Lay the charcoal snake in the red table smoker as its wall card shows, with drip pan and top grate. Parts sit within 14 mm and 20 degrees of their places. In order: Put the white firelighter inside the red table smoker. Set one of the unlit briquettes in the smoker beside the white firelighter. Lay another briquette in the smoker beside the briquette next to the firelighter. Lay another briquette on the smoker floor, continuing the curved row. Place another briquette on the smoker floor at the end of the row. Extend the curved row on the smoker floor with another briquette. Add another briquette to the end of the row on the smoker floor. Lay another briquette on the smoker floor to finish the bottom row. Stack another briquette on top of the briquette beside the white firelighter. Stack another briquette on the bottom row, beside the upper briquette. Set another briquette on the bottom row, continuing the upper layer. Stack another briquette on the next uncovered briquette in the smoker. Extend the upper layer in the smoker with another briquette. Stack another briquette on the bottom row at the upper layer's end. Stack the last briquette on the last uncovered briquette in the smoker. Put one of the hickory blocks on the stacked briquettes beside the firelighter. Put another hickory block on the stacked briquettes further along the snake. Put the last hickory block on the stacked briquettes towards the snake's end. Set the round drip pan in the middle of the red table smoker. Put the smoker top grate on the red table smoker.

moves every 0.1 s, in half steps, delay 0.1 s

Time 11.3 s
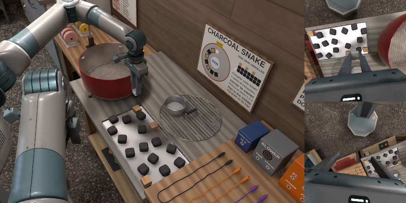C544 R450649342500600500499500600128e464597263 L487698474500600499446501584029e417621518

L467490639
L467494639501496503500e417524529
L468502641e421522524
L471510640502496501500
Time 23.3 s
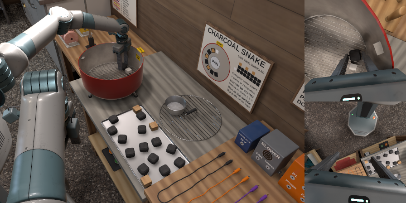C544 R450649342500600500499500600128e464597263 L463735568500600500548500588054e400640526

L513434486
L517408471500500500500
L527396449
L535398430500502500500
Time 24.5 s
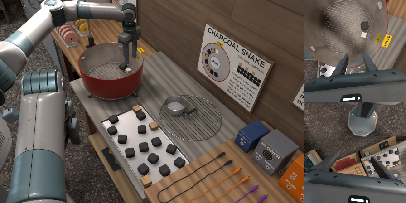C544 R450649342500600500499500600128e464597263 L480697529500600501558499582057e399630526

L550520373497516501500
L546544376497516501500
L538572385497514501500e541494486
L533592396497514501500
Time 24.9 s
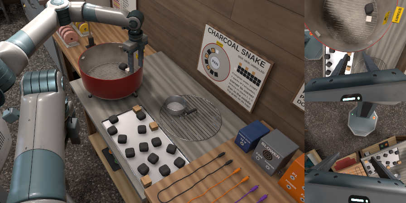C544 R450649342500600500499500600128e464597263 L488700508500600501565499576057e408629523

L525608408498516499500
L521616418498516499500
L516624424498516499500
L516628430498516499500e543522482
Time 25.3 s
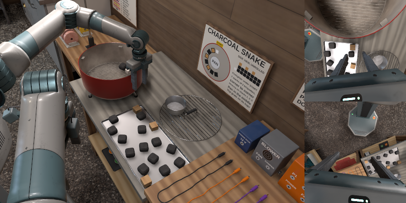C544 R450649342500600500499500600128e464597263 L492716493500600501571500570057e417632519

L513630440498514499500e544526480
L512626453498512499500e542530479
L509610469498510499500e531528483
L505586483
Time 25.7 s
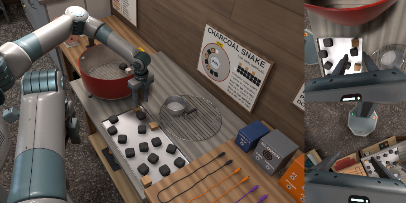C544 R450649342500600500499500600128e464597263 L493737483500600500577500564057e426638515

L504552495
L503526499
hold
hold
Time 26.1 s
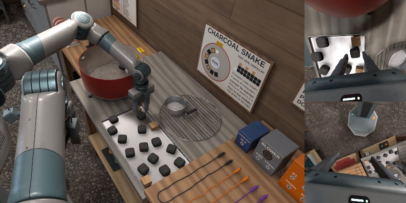C544 R450649342500600500499500600128e464597263 L494745481500600500578500563057e428640514

hold
hold
L503524503
L503540503499502502500
L503546503
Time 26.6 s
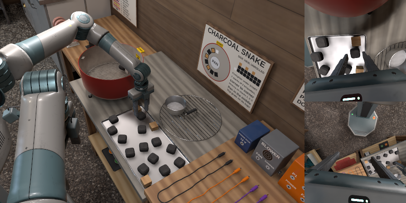C544 R450649342500600500499500600128e464597263 L494745481500600500578500563057e428640514

L504538502
L504526502
hold
hold
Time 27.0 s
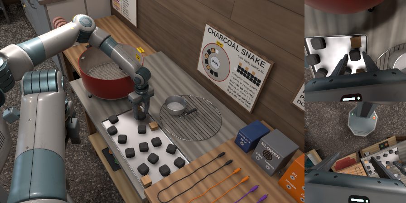C544 R450649342500600500499500600128e464597263 L494752481499600500578501562057e430643513

hold
L501506503500500500477
hold
hold
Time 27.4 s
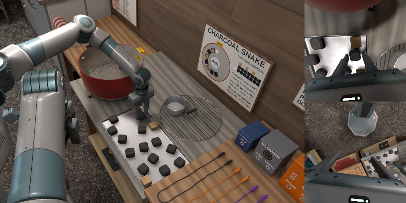C544 R450649342500600500499500600128e464597263 L494752481500600500578500562044e429643513

hold
L503502503
L503484503
L503460503
L503424503e471456520
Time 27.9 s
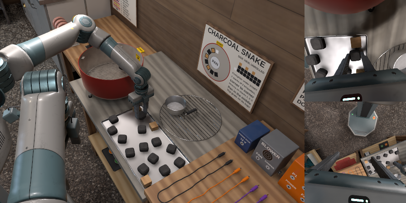C544 R450649342500600500499500600128e464597263 L493749481500600500578500562043e428642513

L501394507e462446522
L498374510500498500500e454440525
L495364515499494502500e449442526
L489362524499484502500e448444523
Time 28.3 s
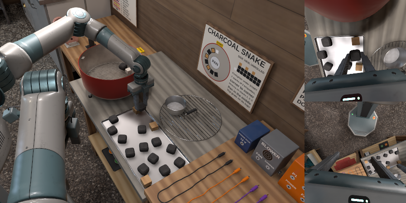C544 R450649342500600500499500600128e464597263 L493730483501600500578500563043e422634517

L486362531499476502500
L479366543501470503500
L469372554501466503500
L459388574501464503500
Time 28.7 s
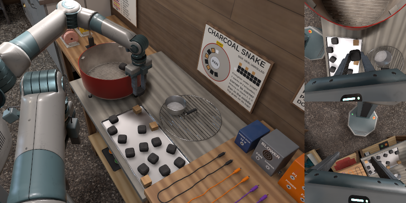C544 R450649342500600500499500600128e464597263 L490709487501600500569500572043e416629520

L449410591499462502500
L439444608499462502500
L431476620499462502500
L428510623501462503500
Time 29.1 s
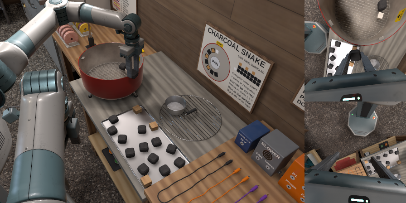C544 R450649342500600500499500600128e464597263 L480694505500600500550500587043e399630525

L430532624501462503500
L430548622501464503500
L432554623500464500500
L432556623500464500500
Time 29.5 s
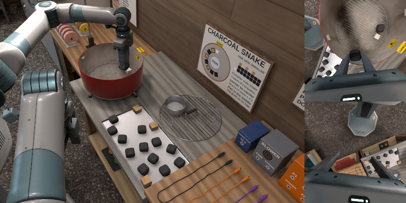C544 R450649342500600500499500600128e464597263 L468700525500600499531501595043e386636528

L434556624502462501500
L436556625502464501500
L441556627502464501500
L449556630502470501500
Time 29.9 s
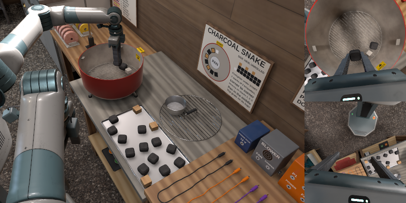C544 R450649342500600500499500600128e464597263 L457708545500600499510501600043e377640529

L458560630500476500500
L471572620
L482588606502494501500
L492598577
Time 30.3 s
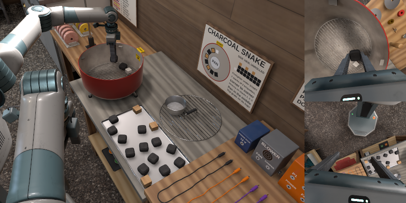C544 R450649342500600500499500600128e464598263 L450719565500600499499501600043e379640529

L498596549
L502582525
L503566512500500500500
L503542508
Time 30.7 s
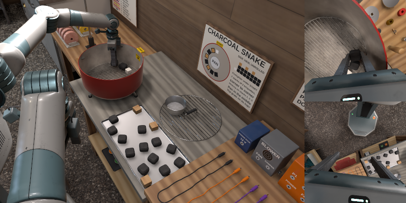C544 R450649342500600500499500600128e464598263 L450731571499600500499500600043e385641529

hold
L503512503
hold
hold
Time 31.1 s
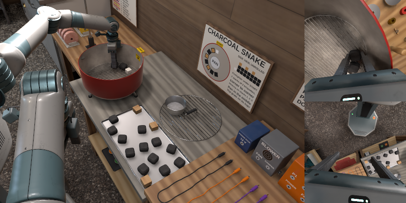C544 R450649342500600500499500600128e464597263 L450734571500600500499500600043e386641528

hold
hold
L503506503500500500511
hold
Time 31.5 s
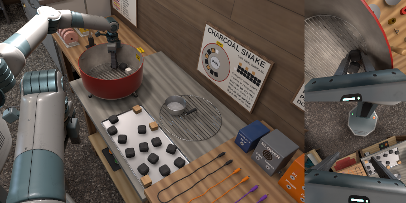C544 R450649342500600500499500600128e464598263 L450734571500600500499500600051e386641528

hold
hold
L505504504
L504488502
L504466495
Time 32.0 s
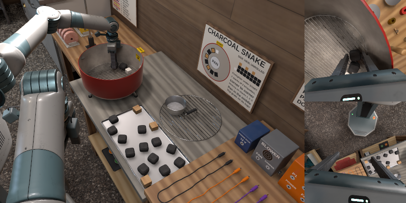C544 R450649342500600500499500600128e464598263 L450734571500600500499500600054e386641528

L503434477
L504412456
L502402431499498502500
L503406409499496502500
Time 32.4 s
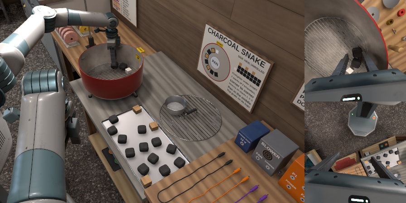C544 R450649342500600500499500600128e464598263 L450722566500600500499500600054e378641529

L502418392499492502500
L503430379497488501500
L502440372497484501500e449514497
L504448368497482501500e462516496
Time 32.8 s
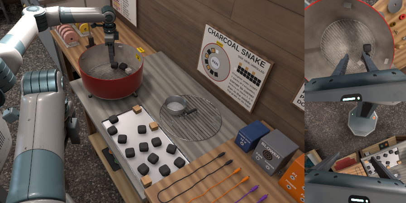C544 R450649342500600500499500600128e464598263 L450708548500600501494499600054e370641529

L504454364497480501500
L505460360497478501503
L505468360497478503500
L506472358497478503500
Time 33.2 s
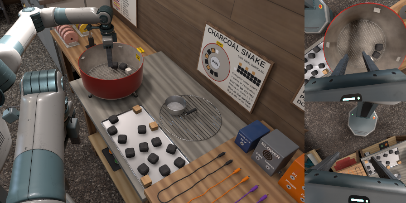C544 R450649342500600500499500600128e464597263 L450699525500600502482499598057e369642529

L509478357495478502500
L509484355497478501500
L514500355496478500500
L519518359497480501500
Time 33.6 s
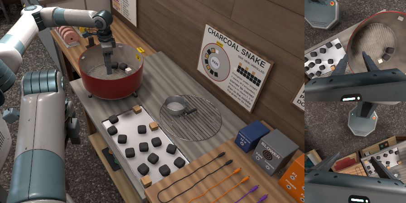C544 R450649342500600500499500600128e464597263 L451695505500600501471499596057e373640529

L523552374495480502500
L526582393497478503500
L522614420496478500500
L517632442497478501500e552500492
